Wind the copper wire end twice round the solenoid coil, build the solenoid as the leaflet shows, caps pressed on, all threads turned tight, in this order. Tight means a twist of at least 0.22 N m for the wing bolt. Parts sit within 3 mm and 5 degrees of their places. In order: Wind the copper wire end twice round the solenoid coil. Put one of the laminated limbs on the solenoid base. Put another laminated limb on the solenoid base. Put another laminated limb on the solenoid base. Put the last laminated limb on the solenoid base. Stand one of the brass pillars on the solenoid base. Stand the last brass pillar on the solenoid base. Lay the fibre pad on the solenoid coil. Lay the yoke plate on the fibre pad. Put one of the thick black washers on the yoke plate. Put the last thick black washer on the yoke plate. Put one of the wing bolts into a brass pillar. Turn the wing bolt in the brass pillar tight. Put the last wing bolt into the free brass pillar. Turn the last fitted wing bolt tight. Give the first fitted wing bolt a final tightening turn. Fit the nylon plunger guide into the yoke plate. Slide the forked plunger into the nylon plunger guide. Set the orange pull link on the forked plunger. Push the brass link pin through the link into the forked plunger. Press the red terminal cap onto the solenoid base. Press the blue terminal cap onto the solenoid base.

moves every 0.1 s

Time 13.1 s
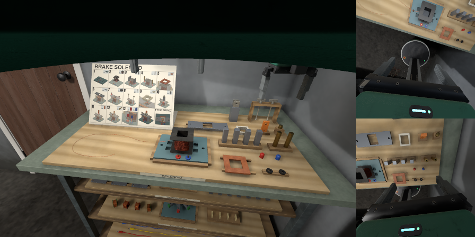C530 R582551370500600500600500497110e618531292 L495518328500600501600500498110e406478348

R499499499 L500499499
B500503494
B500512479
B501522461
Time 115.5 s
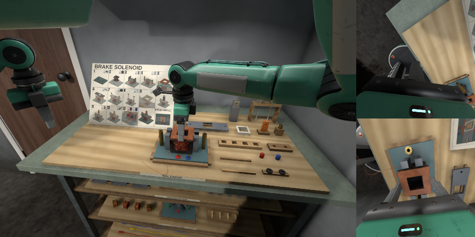C530 R505587375500600500513500599079e575522316 L399569359500600501575499566000e327526301

R500500499
hold
hold
R500500499500500500511
hold
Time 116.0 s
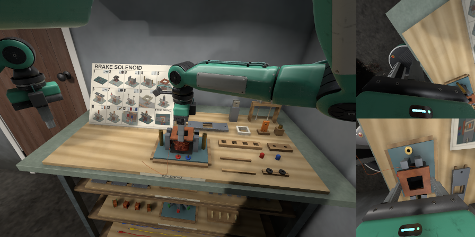C530 R505588375500600500513500599085e575522316 L399569359500600501575499566000e327526301

hold
hold
R500494499
R500484499
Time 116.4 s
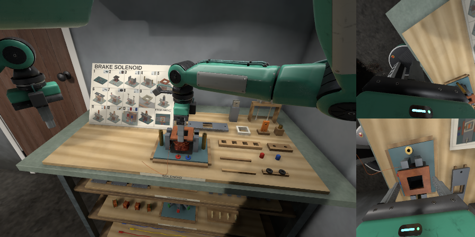C530 R505586375500600500513500599090e575522316 L399569359500600501575499566000e327526301

R506481507500500500497
R517485520
R526495529500500500497
R531507534
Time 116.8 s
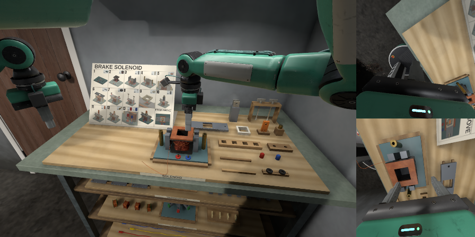C530 R513582385500600500513500599084e578518319 L399569359500600501575499566000e327526301

R532514536500500500496
R532515537
R531514537501500500496
R531514536
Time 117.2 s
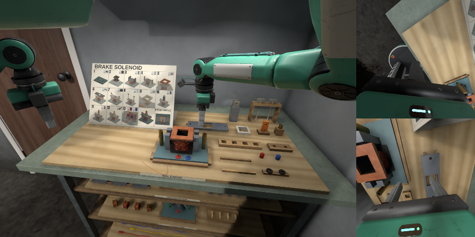C530 R527589402500600500513500599076e577516324 L399569360500600501575499566000e327526301

R528516533
R524520527
R516520518
R506515507
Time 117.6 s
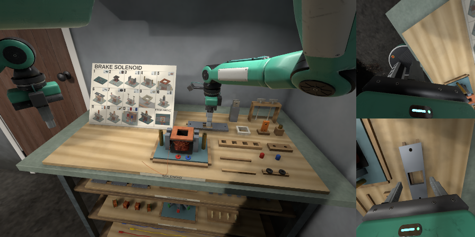C530 R536598413500600500513500599076e572516330 L399569360500600501575499566000e327526301

R500509500
R499504498
hold
hold
hold
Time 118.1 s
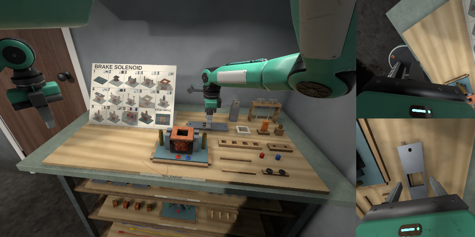C530 R536600413500600500513500599076e571517330 L399569359500600501575499566000e327526301

hold
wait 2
R500504499
R500510500
R499511500
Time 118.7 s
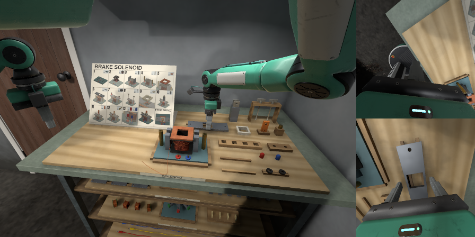C530 R536602413500600500513500599076e570518331 L399569359500600501575499566000e327526301

R499509500
hold
hold
R500499499500501499460
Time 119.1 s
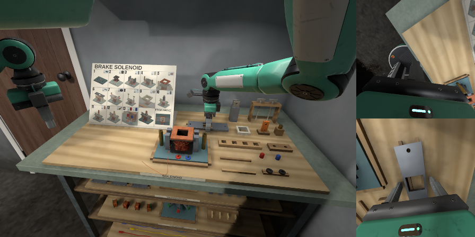C530 R536604413500600500513500599076e569519331 L399569360500600501575499566000e327526301

R500499499500501499460
R500499499500500500460
R500499499500500500490
R500497499500500500490
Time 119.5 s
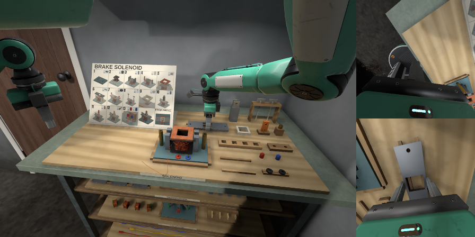C530 R536605413501600500514500599058e569519331 L399569359500600501575499566000e327526301

R500489499500500500490
R498477497
R491465490
R483457480
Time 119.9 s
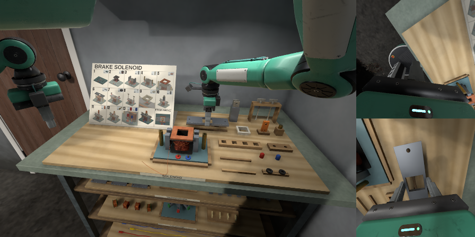C530 R533594410501600500514500599058e572517329 L399569360500600501575499566000e327526301

R475464469
R469474462
R466482459
R466483460500499501500
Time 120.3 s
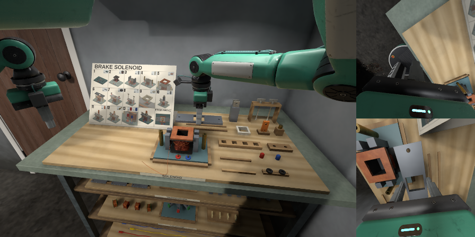C530 R520584394501600501514499599058e578516323 L399569359500600501575499566000e327526301

R466483460
R467484460
R470490464
R475498470
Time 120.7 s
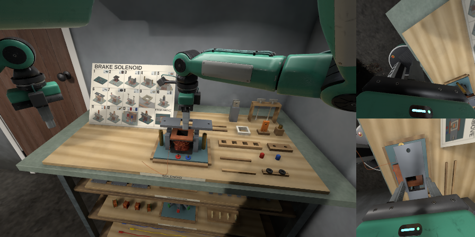C530 R507580378501600501513499599058e578518318 L399569359500600501575499566000e327526301

R485505483
R495509494
R500506499
hold
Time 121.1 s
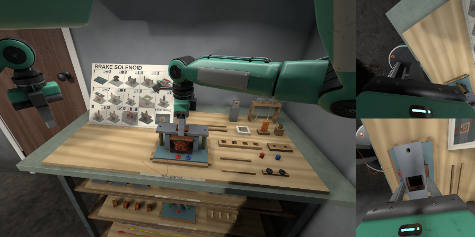C530 R505584375500600500513500599058e576521316 L399569360500600501575499566000e327526301

hold
hold
hold
hold
hold
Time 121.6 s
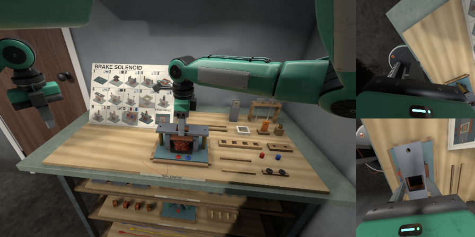C530 R505584375500600500513500599058e576521316 L399569359500600501575499566000e327526301

R499500499
R499502499500501500500
R500502498
R500501499
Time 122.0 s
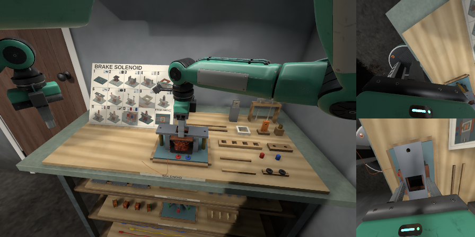C530 R505585375500600500514500599058e576521316 L399569360500600501575499566000e327526301

R500500499
hold
hold
R499499499500500500510
